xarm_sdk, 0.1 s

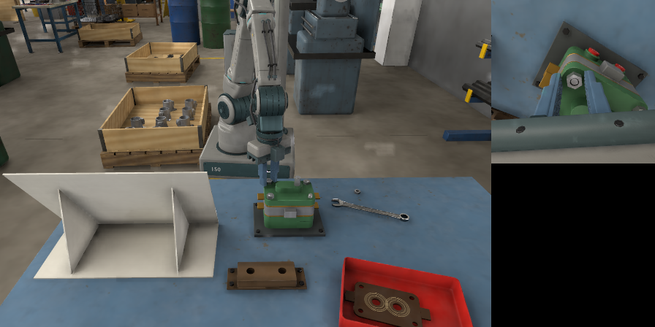R 442 137 120, 1 0 -100, -66 75 0, 26. Base. Camera 1234 165 635, -86 -10 -51, -11 99 -1
arm.set_servo_cartesian([442.2, 137.0, 120.2, -179.7, 0.3, -138.7])
arm.set_gripper_position(202)
base.move(0.0, 0.0, 0.0)

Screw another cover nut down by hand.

arm.set_servo_cartesian([442.2, 137.4, 119.9, -179.6, 0.3, -138.5])
arm.set_gripper_position(240)
base.move(0.1, 0.0, 0.0)
